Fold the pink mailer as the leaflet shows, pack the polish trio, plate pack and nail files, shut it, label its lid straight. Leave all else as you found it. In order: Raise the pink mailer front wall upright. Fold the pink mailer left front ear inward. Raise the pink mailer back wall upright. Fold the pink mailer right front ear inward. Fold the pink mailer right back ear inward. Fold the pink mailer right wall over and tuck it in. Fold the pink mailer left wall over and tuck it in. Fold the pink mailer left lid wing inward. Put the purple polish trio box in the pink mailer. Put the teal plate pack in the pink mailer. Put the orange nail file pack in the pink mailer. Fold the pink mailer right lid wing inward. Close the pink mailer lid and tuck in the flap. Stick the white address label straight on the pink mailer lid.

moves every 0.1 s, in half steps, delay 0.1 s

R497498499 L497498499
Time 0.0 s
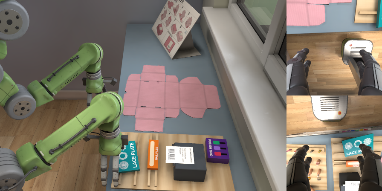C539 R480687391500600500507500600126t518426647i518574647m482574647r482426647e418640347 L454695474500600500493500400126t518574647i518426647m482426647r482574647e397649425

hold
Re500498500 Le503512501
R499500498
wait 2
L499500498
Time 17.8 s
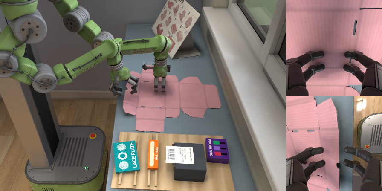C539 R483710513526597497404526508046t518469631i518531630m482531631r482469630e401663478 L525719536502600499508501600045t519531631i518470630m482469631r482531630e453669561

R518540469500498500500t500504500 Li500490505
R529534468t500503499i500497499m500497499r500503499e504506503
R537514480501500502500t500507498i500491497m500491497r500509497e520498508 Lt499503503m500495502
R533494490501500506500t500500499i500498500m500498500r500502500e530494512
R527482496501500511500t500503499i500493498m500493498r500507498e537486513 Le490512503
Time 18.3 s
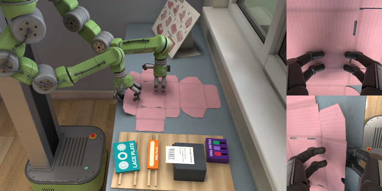C539 R489716507525597498403525507035t518474630i518525629m482525630r482475629e403664479 L525719536501600499508500600045t519531631i518470630m482469631r482531630e453668561

R529474499500500513500t500498501i500504502m500504502r500496502 Li500489505r500508504
R531470500501500515500m500504501
R538470499501500515500i500504502
R544476499501500515500m500501500 Lt500503503m500496502
R553480499501500515500
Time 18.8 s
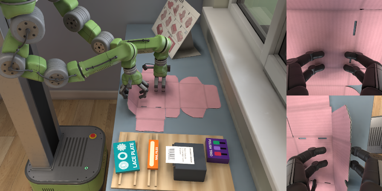C539 R495710506513599499401513507038t518474630i518529632m482529632r482475631e416660483 L525719536501600499508500600045t518531630i518469630m482469631r482531630e453668561

R555488498501500511500i500497499m500496498
R556498497501500506500i500496498
R556506497i500495498m500494497
R548514499i500494497m500494497 Li500488505
R537518498499500498500i500494497m500493497 Lt501503503
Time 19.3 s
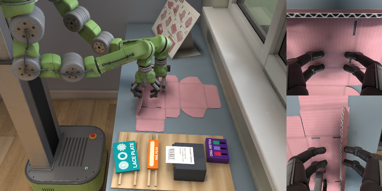C539 R508709505504600500400504507040t518474630i518530632m482530632r482474631e432655487 L525719536501600499508500600045t518531631i518469630m482469631r482531630e453668560

R520514499i500494498 Li500488506
R501506502500500500500i500494499m500494499
R470502512504500505500 Lt500503503
R441502525511500508500i500495499m500494500
R421514525513500500500m500497500
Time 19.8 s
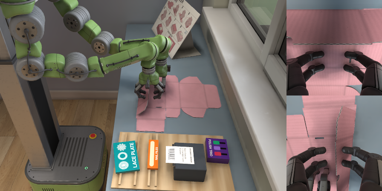C539 R510710506503600501400503507034t518474630i518524630m482524629r482474631e434656487 L525719536501600499508500600046t519531631i518469630m482469631r482531630e453668561

R420524519513500489500i500499500m500499501
R448518512508500489500i500502501m500502501 Lm500497502
Ri500503501m500504501
R501504502i500503501
Lt499503502i500488506
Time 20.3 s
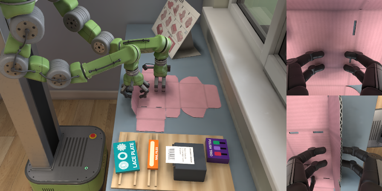C539 R494713510508599510401508507033t518474630i518524630m482523630r482474631e417661483 L525719536501600499508500600046t519531631i518469630m482468631r482531630e453668561

hold
Lr500507504
R502502499
R500502500
hold
Lt500502502i500487506m500498502
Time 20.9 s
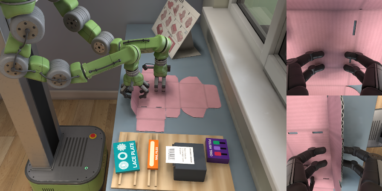C539 R494713510508599510400507507035t518474630i518525630m482525630r482474631e417661483 L525719536501600499508501600046t518531630i518469630m482468631r482531630e453668561

hold
Lt501502502
R504508500503500501500t500506500i500495500m500495500r500505500
R510516502505500497500
R512522503505500497500r500505500
R510522502504500498500t500502500i500495500m500495500r500505500
R507518501t500501500i500495500m500495500r500505500
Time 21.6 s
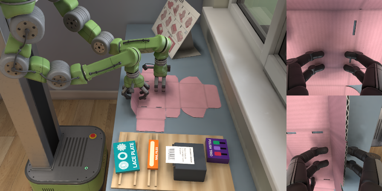C539 R495716511509599513401508507025t518480630i518521630m482521630r482479631e417663483 L525719536502600499508501600046t519531630i518469630m482469631r482531630e453668561

R506510499t500502500r500505500
Rt500503500i500495500m500495500r500505500
Rt500503500i500495500m500495500r500505500 Lt500501502
R503502501t500504500i500495500r500505500 Lt499501502m500499502
R503502501500500504500t500504500i500495500m500495500r500505500
